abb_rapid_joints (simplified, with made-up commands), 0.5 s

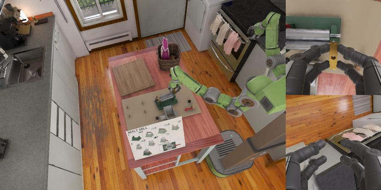R joints 5 31 53 55 119 149 129, 677 -246 372, 43 -4 -90, 87 -24 43, 27, tips 18 -21 146, 18 21 147, -18 21 146, -18 -22 147. L joints 39 10 66 36 58 -146 116, 471 511 172, 0 0 -100, 11 -99 0, 10, tips 18 13 146, 18 -13 146, -18 -13 146, -18 13 146. Torso joints 831. Base. Camera -295 870 1439, 54 -6 -84, -26 -96 -10
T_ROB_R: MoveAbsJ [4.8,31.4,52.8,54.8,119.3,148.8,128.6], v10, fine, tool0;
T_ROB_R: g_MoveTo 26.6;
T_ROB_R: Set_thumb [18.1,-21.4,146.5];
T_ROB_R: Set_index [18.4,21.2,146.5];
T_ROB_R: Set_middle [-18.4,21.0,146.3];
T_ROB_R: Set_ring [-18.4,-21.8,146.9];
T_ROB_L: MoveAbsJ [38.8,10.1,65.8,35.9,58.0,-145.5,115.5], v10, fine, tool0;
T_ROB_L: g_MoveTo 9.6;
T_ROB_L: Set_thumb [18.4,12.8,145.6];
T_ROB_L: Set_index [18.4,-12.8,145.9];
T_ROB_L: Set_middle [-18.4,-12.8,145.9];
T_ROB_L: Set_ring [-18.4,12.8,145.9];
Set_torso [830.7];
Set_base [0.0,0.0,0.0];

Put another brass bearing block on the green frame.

T_ROB_R: MoveAbsJ [4.8,31.3,53.0,54.8,119.2,148.9,128.5], v10, fine, tool0;
T_ROB_L: MoveAbsJ [38.2,12.4,60.1,37.0,54.4,-140.8,112.0], v50, fine, tool0;
T_ROB_L: g_MoveTo 0.0;
T_ROB_L: Set_thumb [18.4,-1.9,138.5];
T_ROB_L: Set_index [18.4,10.2,134.9];
T_ROB_L: Set_middle [-18.4,10.2,134.9];
T_ROB_L: Set_ring [-18.4,-10.2,134.9];
Set_base [0.2,0.0,0.0];
